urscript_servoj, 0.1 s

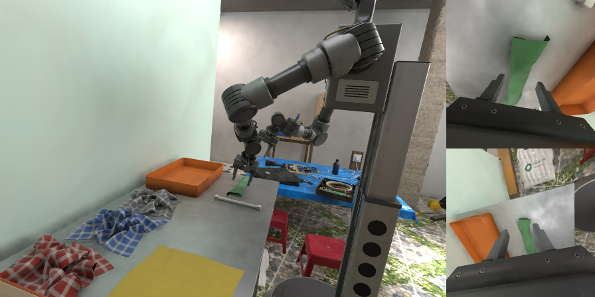R joints 9 24 -51 123 41 -100 -78, 413 -183 161, 34 0 -94, -94 -4 -34, 50. L joints 61 14 -112 91 -36 -35 65, 445 21 62, 23 -29 -93, 97 8 22, 66. Torso joints 915. Base. Camera 143 1082 452, 35 -91 -21, -92 -38 8
servoj([0.1654, 0.4161, -0.8830, 2.1407, 0.7097, -1.7414, -1.3673]) # right
rq_move(140) # right
servoj([1.0687, 0.2481, -1.9494, 1.5883, -0.6344, -0.6040, 1.1272]) # left
rq_move(102) # left
set_torso([0.915])
set_base([0.000, 0.000, 0.0000])

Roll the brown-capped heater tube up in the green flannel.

servoj([1.0590, 0.2397, -1.9711, 1.5655, -0.5850, -0.6030, 1.0560]) # left
set_base([0.000, 0.000, 0.0002])
